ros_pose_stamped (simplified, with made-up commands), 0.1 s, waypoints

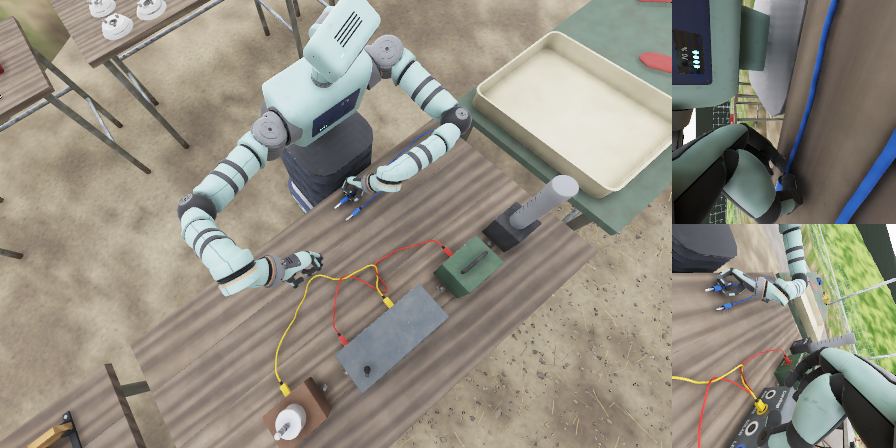R 552 -378 251, 34 0 -94, 0 100 0, 18, tips 14 18 91, 14 61 92, 6 36 62. L 349 -121 2, 2 -57 -82, 100 4 0, 0, tips 15 -30 91, 16 -44 92, 6 -37 56. Base. Camera 736 -359 944, -33 15 -93, 61 78 -10
right_pose: {position: {x: 0.5524, y: -0.3777, z: 0.2508}, orientation: {x: -0.002, y: 0.985, z: 0.000, w: 0.172}}
right_gripper: {position: 0.0183}
right_thumb: {thumb_x: 0.0140, thumb_y: 0.0179, thumb_z: 0.0906}
right_index: {index_x: 0.0140, index_y: 0.0613, index_z: 0.0917}
right_middle: {middle_x: 0.0056, middle_y: 0.0365, middle_z: 0.0619}
left_pose: {position: {x: 0.3490, y: -0.1215, z: 0.0020}, orientation: {x: 0.660, y: 0.688, z: -0.209, w: 0.216}}
left_gripper: {position: 0.0000}
left_thumb: {thumb_x: 0.0146, thumb_y: -0.0298, thumb_z: 0.0907}
left_index: {index_x: 0.0157, index_y: -0.0444, index_z: 0.0921}
left_middle: {middle_x: 0.0057, middle_y: -0.0368, middle_z: 0.0565}
base: {forward: 0.0000, left: 0.0000, turn_left: 0.000}

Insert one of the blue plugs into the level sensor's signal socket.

right_pose: {position: {x: 0.5535, y: -0.3782, z: 0.2503}, orientation: {x: 0.000, y: 0.985, z: 0.001, w: 0.174}}
right_gripper: {position: 0.0179}
right_thumb: {thumb_x: 0.0141, thumb_y: 0.0181, thumb_z: 0.0906}
right_index: {index_x: 0.0140, index_y: 0.0611, index_z: 0.0917}
right_middle: {middle_x: 0.0056, middle_y: 0.0365, middle_z: 0.0620}
left_pose: {position: {x: 0.3492, y: -0.1216, z: 0.0271}, orientation: {x: 0.656, y: 0.692, z: -0.205, w: 0.219}}
left_gripper: {position: 0.0009}
left_thumb: {thumb_x: 0.0151, thumb_y: -0.0342, thumb_z: 0.0888}
left_index: {index_x: 0.0167, index_y: -0.0402, index_z: 0.0903}
left_middle: {middle_x: 0.0057, middle_y: -0.0368, middle_z: 0.0538}
base: {forward: 0.0000, left: 0.0004, turn_left: 0.000}
